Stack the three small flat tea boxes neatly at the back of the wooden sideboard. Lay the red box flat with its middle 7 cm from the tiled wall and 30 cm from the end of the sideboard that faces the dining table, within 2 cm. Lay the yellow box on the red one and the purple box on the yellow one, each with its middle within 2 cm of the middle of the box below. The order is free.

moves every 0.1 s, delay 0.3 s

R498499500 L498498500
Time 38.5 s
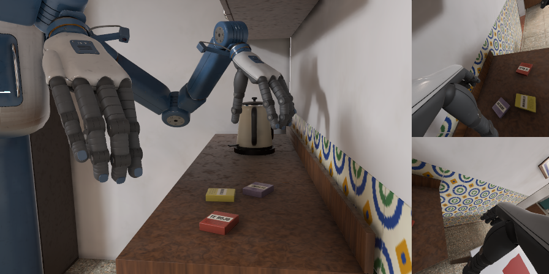C509 R463527379500600500561500421136t521485675i530648677m506649678r482650673l460647646e350451338 L533525484500600501439500580136t521515675i530352677m506351678r482350673l460353646e467525587

hold
Li501500500m501500500r500515502l500503502
Li503500500m502500500r501559491l502531509
Li503500500m503500500r502583458l509576494
Lr503569425l510586454
Lr502531435l506553436
Ll501513452
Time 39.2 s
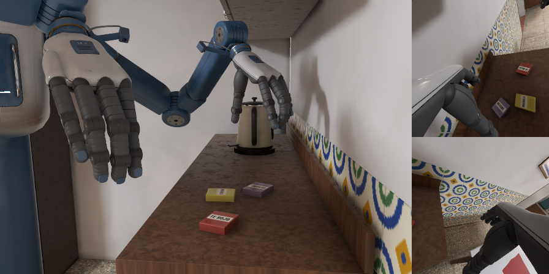C509 R463527379500600500561500421136t521485675i530648677m506649678r482650673l460647646e350451338 L533525484500600501439500579136t521515675i532352677m507351678r483394670l462375654e468524587

Lr501500492l499498479
Li501502501r501500497l501499493
L496502495500502499500t500496501i501507501m500504500l501500496
L492506487500505499500t500493502i500510501m500507500
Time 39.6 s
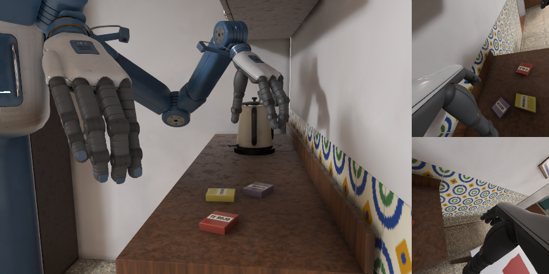C509 R463527379500600500561500421136t521485675i530648677m506649678r482650673l460647646e350451338 L533525484500600501439500579136t521516675i533352677m509351678r485443596l469445591e468524587

L487513475500510498500t500491501i500510500m500510500
L482518464500516497500t500490501i500509500m500510500
L478523457500522496500t500489500i500504500m500511500
L477524455500526496500t500491500i500504500m500505500
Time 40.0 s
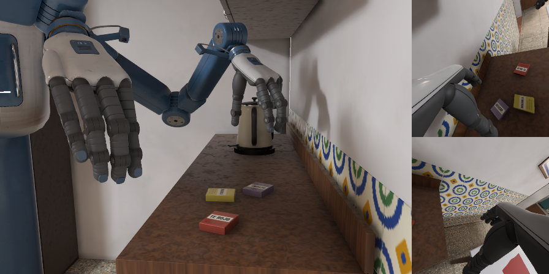C509 R463527379500600500561500421136t521485675i530648677m506649678r482650673l460647646e350451338 L531527480501600501443500582131t521511677i534361678m509357678r486443594l469445585e468525587

L477523456499529496500t500498500i500503500m500505500
L478522457498529495500i500499500m500501500
L478522457498529495500t500495500i500502500m500505500r500499499l501499498
L477523457498529496500t500500499i500501500m500501500r500499500l501500499
